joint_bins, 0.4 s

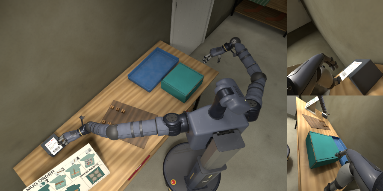R joints 70 42 -52 66 109 -86 -64, 609 -237 215, 2 17 -99, 11 98 17, 96, tips 15 -12 122, 24 104 125, 6 106 125, -10 40 66, -21 39 60. L joints 70 87 -122 55 21 -66 132, 202 947 121, -24 70 -67, 21 -64 -74, 27, tips 15 -26 124, 23 -67 125, 6 -68 125, -10 -40 66, -21 -39 59. Torso joints 688. Base. Camera -395 408 1451, 54 -5 -84, -17 -98 -6

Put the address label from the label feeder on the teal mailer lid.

128 128 128 128 128 127 129 255 128 128 128 128 128 128 128 128 128 128 128 128 128 128 128 125 129 133 129 127 127 127 70 128 128 128 128 128 128 128 128 128 128 128 128 128 128 128 100 128 128 128
